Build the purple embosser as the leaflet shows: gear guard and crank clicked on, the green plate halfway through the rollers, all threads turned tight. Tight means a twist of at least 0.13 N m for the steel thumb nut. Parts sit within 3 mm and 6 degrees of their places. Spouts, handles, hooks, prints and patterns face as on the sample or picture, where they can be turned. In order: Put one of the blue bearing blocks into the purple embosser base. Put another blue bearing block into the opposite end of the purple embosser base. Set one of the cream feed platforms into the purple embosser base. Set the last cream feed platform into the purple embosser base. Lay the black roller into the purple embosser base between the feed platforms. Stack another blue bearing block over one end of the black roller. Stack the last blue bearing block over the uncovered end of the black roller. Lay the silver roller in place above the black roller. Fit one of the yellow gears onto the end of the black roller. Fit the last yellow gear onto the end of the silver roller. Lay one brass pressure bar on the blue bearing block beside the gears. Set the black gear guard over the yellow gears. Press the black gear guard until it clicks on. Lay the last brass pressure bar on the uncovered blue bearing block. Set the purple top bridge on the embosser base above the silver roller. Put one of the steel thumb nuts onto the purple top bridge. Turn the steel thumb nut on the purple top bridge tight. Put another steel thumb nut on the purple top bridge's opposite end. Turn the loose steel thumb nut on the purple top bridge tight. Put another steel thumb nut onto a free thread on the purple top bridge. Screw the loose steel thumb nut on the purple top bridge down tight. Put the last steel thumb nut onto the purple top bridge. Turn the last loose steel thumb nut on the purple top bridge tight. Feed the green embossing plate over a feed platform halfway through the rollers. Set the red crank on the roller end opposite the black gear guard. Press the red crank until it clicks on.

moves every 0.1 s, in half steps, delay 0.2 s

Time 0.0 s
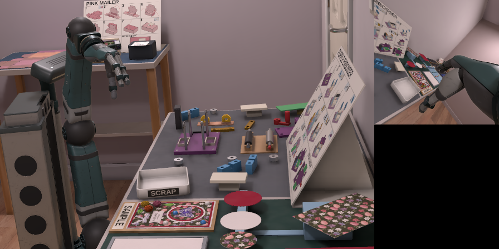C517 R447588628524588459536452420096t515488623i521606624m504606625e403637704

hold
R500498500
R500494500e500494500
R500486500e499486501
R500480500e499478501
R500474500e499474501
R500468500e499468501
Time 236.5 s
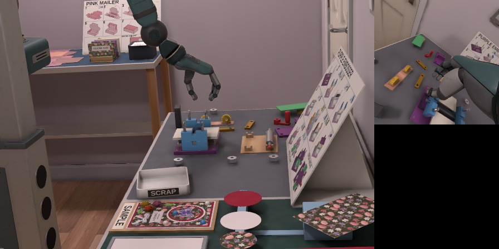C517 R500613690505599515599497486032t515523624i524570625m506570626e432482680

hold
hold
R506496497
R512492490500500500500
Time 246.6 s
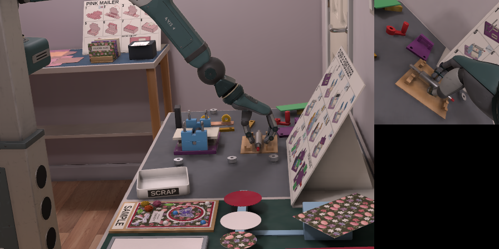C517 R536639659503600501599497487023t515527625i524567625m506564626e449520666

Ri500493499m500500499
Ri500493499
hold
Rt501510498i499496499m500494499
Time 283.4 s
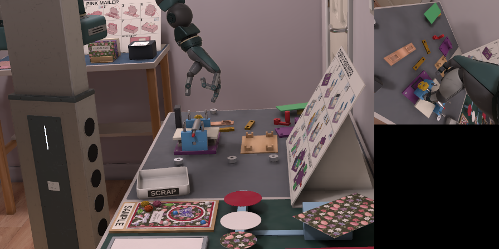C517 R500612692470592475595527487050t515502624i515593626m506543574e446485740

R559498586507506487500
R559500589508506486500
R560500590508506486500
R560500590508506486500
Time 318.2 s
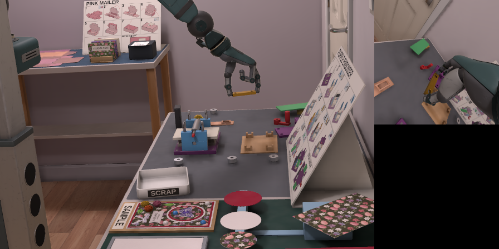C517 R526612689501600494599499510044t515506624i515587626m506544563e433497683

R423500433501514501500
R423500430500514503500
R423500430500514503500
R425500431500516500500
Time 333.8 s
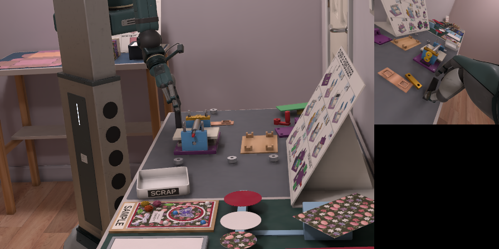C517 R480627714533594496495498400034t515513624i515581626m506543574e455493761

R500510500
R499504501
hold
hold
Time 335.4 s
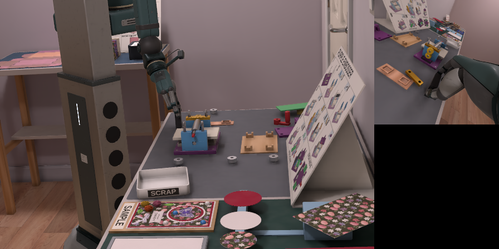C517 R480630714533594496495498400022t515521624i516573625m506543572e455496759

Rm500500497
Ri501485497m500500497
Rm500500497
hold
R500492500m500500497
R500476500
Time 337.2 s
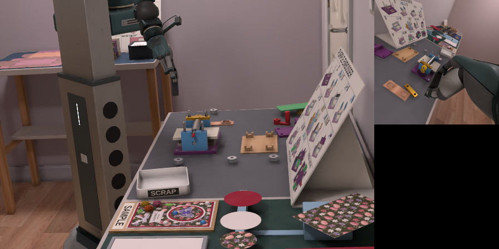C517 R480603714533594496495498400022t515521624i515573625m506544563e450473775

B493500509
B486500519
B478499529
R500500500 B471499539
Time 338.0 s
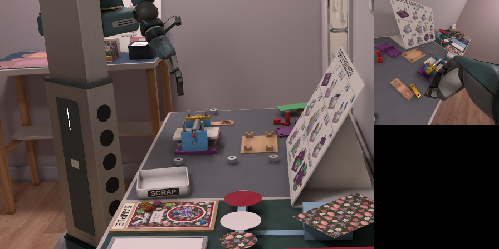C517 R483603714533594501509497400022t515521624i515573625m506544563e446473770

R503500500 B446496572
R501500501 B443496577
B441496578
B440496579
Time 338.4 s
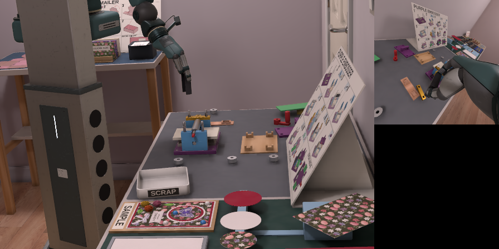C517 R489603715532594509533498406022t515521624i515573625m506544563e438473760

B440495580
B442495578
B444496574
B447496568
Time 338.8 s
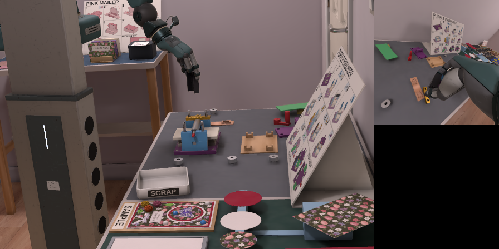C517 R494603717529594515553498415022t515521624i515573625m506544563e435473751

B451496565
B456497559
B462498549
B468498542
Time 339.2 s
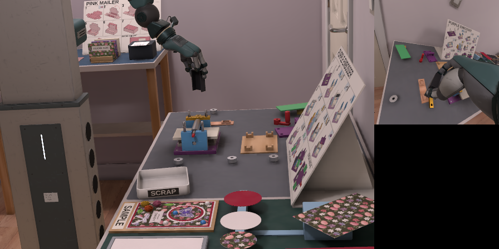C517 R498603720525594522571498429022t515521624i515573625m506544563e433473738

R500500500 B475498534
B481499524
B489499512
R500498500 B495499505
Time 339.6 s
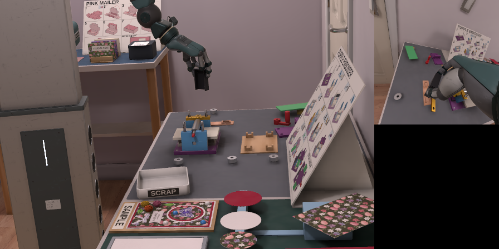C517 R500603721523594524578498437022t515521624i515573625m506544563e433473732

B494499500
B486499497
B475499492
B465500485
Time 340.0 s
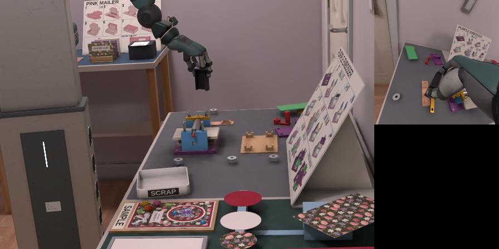C517 R500603718522594524578497438022t515521624i515573625m506544563e433473729

B456500478
R500500497 B449501476
B443501474
R500500497 B438502472
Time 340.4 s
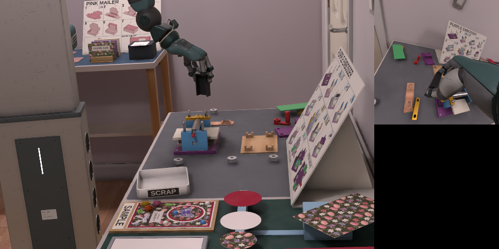C517 R500603695523594523576497435022t515521624i515573625m506544563e433473709

B434502471
B432503472
B431503473
B431503474
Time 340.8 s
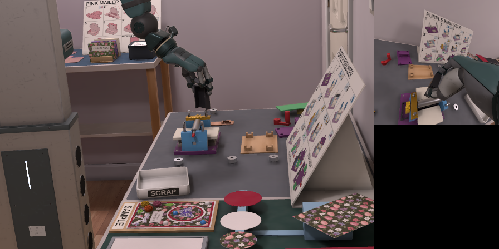C517 R498603663525594522571498430022t515521624i515573625m506544563e432473685

B433503476
B438502479
B442502482
R500500503 B449502483
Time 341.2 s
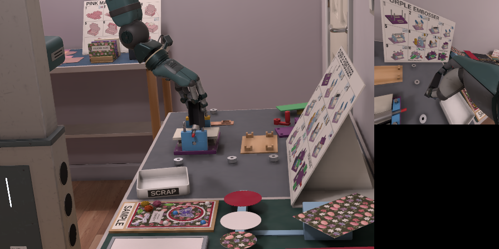C517 R492603620526594520565498424022t515521624i515573625m506544563e428473644

B456502485
B464501490
B473501494
B483501496
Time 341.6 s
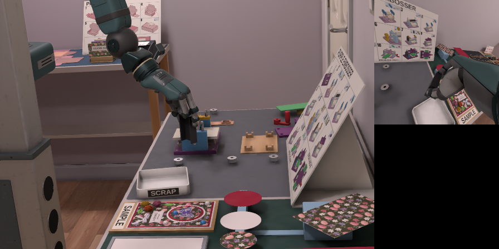C517 R487603597527594519562498421022t515521624i515573625m506544563e425473625

hold
hold
hold
hold
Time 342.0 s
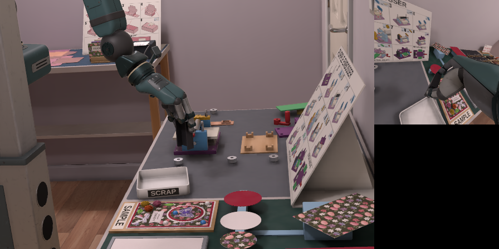C517 R486603590528594518561498421022t515521624i515573625m506544563e423473617

hold
R499500516500498500500 B500500500
R500498535500494500500
R499498559500488500500
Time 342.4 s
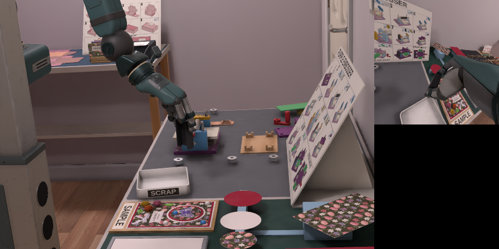C517 R486603591527594519562498421022t515521624i515573625m506544563e423473617

R497498582500482500500
R497498596500480500500
R499498603500478500500
R499496606500476500500
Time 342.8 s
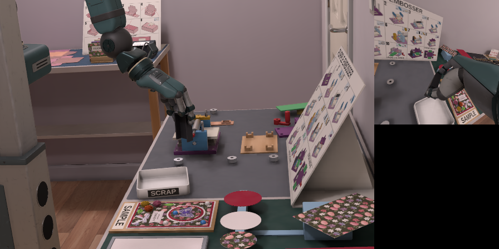C517 R485603604525594521569497428022t515521624i515573625m506544563e424472622

R497496608501476501500
R497498608503476500500
R497498608501474499500
R499498609500474500500
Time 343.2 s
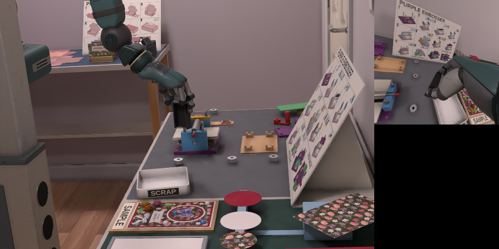C517 R484602629521594525582498442022t515521624i515573625m506544563e425469634

R497500608501474501500
R497500608501474501500
R499498609501474499500
R499498609501474499500
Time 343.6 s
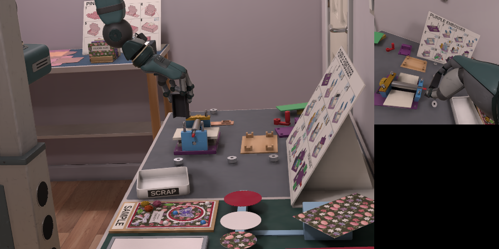C517 R483602651515595529591498459022t515521624i515573625m506544563e426469645

R496500609500474500500
R496500609501474501500
R496500609501474501500
R497500608501474499500
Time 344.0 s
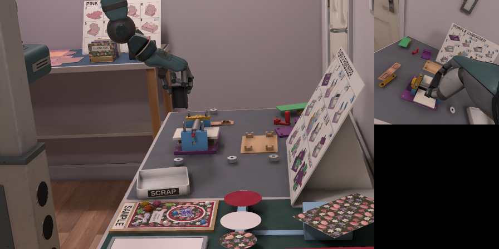C517 R483602671510595531597498476022t515521624i515573625m506544563e426469653

R496500603501476499500
R495508589501480501500
R495520569501486501500
R498542545501492499500
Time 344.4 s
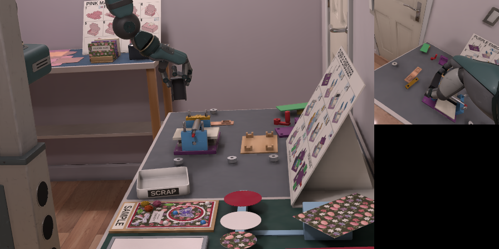C517 R482602693504595532600498494022t515521624i515573625m506544563e425470664

R499562527501494499500
R499578513
R499582504
R499564499
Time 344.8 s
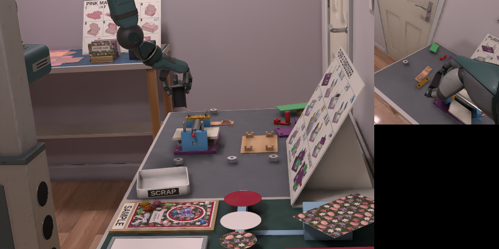C517 R482613701502594533600498500022t515521624i515573625m506544563e430478671

R499540499
R499518499
hold
R501500499
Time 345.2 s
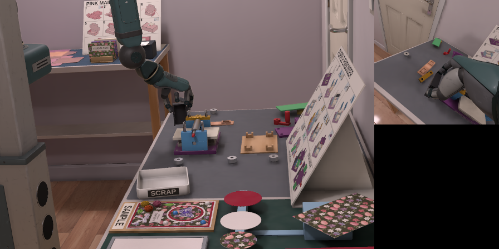C517 R481625701502594533600498500022t515521624i515573625m506544563e438490675

hold
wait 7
R499512501
R499524501
R500524500
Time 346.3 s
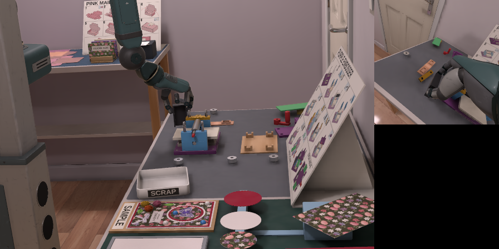C517 R481625701502594533600497500022t515521624i515573625m506544563e439490675

R500516500
R500508500
R500502500
hold
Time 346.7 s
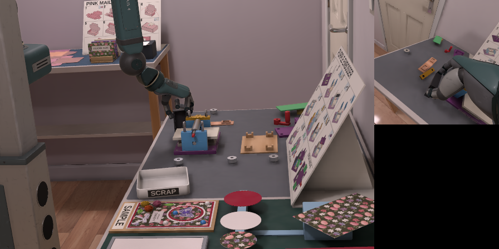C517 R481630701502594533600498500022t515521624i515573625m506544563e441495676

hold
R500500500t500508499i501492499
Rt501500500i500499500
Rt500498500i500502500
Rt500496500i500504500
Rt500492500i500508500m500499503
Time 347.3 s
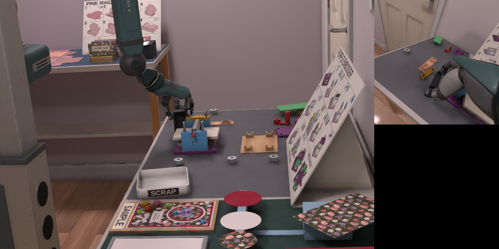C517 R481630701502594533600497500024t515520624i515573625m506544563e441495676

Ri500507500m500500506
Rt500495500i500504500m500498507
Rm500500506
R500490500m500500505
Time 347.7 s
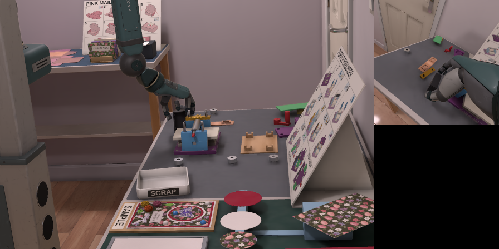C517 R481630701502594533600497500034t515513624i515581625m506544567e441495676

R500476500m500501504
R500454500
R499432499
R498428496499500501500
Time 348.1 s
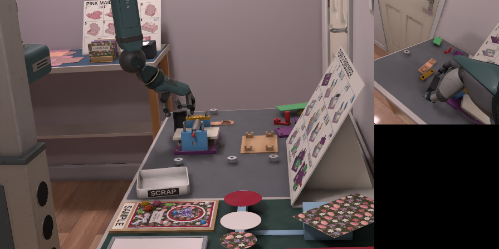C517 R481625701503594533600497500035t515512624i515581625m506544574e438490675

R497442489497500500500t500501500
R494464469493498499500
R489484445489498497500
R484496424484498499500
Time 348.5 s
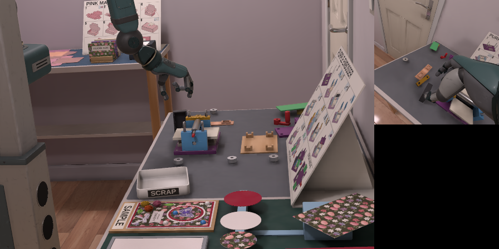C517 R481613699503595532600497500035t515512624i515581625m506544574e432480672

R481500407480498498500
R480500399480498498500
R479500397480500498500
R480500396479500499500
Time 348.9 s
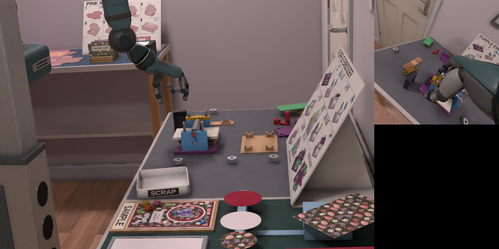C517 R477612682504598520600495502035t515512624i515581625m506544574e431476664

R480500396477502501500
R479502397479502502500
R482502403482502502500
R484502418484502502500
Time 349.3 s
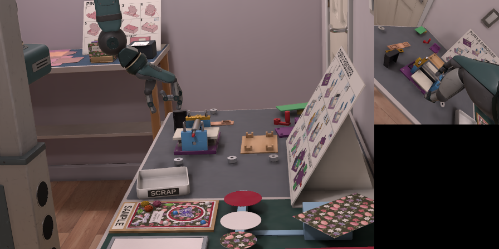C517 R472612657504600503600496503035t515513624i515581625m506544574e431473650

R490504441489502503500
R495506465493502502500
hold
hold
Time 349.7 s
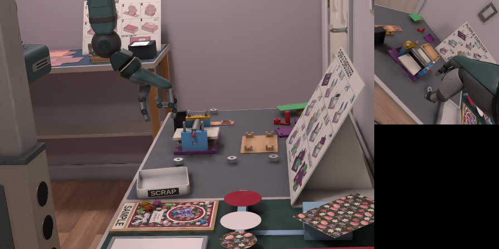C517 R469613644503600495600497501035t515513624i515581625m506544574e431473643

hold
hold
B507500500
B519500500
B532500500
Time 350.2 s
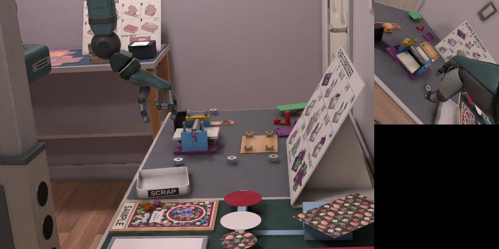C517 R469613644503600494600497501035t515513624i515581625m506544574e431473643

B544500500
B553500500
B560500499
B562500499
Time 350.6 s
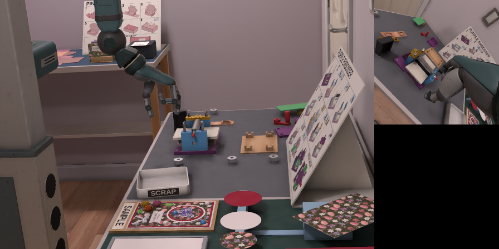C517 R473613662503600495600497501035t515513624i515581625m506544574e434473661

B562500500
B559500500
B553500500
B544500500
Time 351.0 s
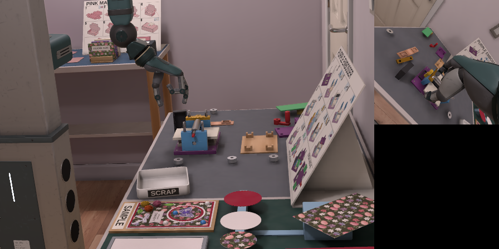C517 R478613688503600494600497501035t515513624i515581625m506544574e440473687

B532500500
B519500500
hold
hold
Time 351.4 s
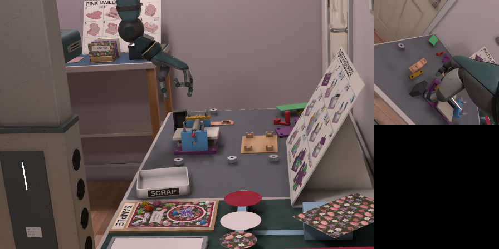C517 R481613702503600494600497501035t515513624i515581625m506544574e442473700

R498516496 B500500500
R500534497
R500542500
R500536497
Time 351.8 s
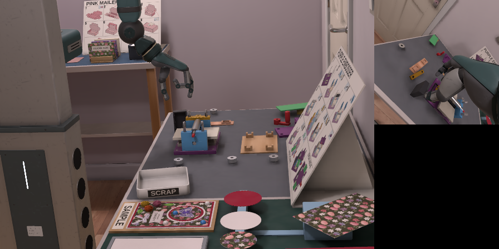C517 R481617702503600494600497501035t515513624i515581625m506544574e446477701

R498522496
hold
hold
hold
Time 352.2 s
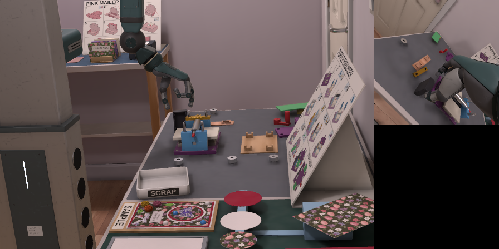C517 R481622702503600494600497501035t515513624i515581625m506544574e450481701

hold
hold
hold
R500508500
R501520501
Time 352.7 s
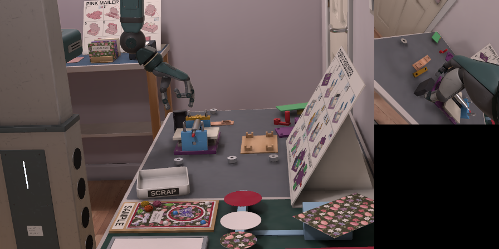C517 R481622702503600494600497501035t515513624i515581625m506544574e450481701

R504530501
R503532500501502499500
R500528500
R500520500
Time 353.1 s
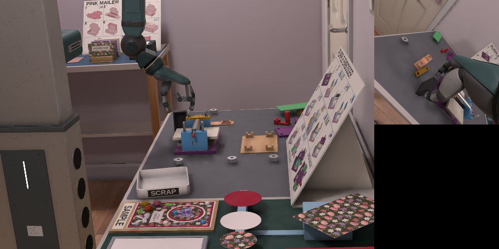C517 R482625702503600494600497501035t515513624i515581625m506544574e453485701

R499512501
hold
hold
hold
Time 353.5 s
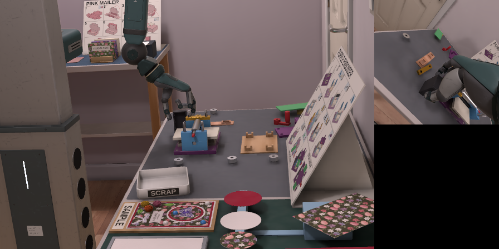C517 R482630702503600495600497500035t515513624i515581625m506544574e456490701

Rt500505500i501495500
hold
Ri500495500
Rt500504500i500495500
Rt500504500i500495500
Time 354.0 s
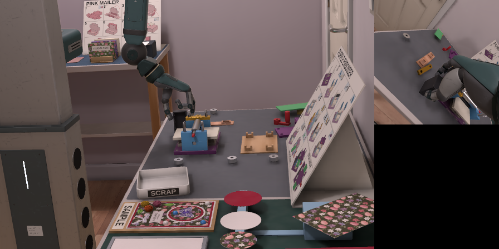C517 R482630702503600495600497500029t515516624i516577625m506544574e456490701

Rt500504500i500495500
Rt499500500i499500500
Rt500505499i500495499
Rt500511498i501489498m500500497
Rt501516497i502484497
Ri502485497m500500497
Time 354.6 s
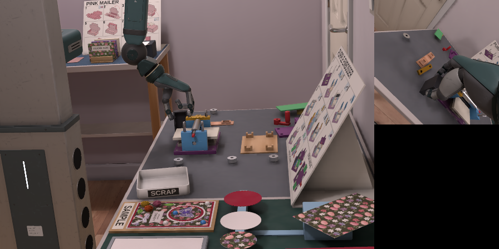C517 R482630702503600495600497500024t515519624i515573625m506544574e456490701

Rt501516497i502484497m500500497
Ri502484496m500500497
Rm500500497
Rm500500497
R500490500
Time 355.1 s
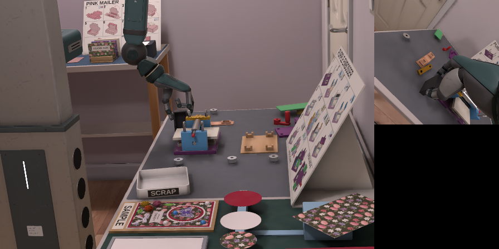C517 R482630702503600495600497500022t515520624i515571625m506544569e456490701

R500474500t502517496m500500497
R500450500
R500422500m500500497
R501408499
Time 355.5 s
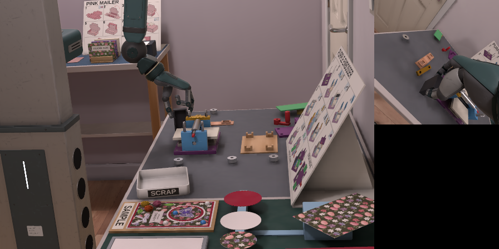C517 R482628702504600495600496500022t515520624i515571625m506544566e455488701

R501408496
R511426486500504503500
R525450471500508503500
R538472454500510500500
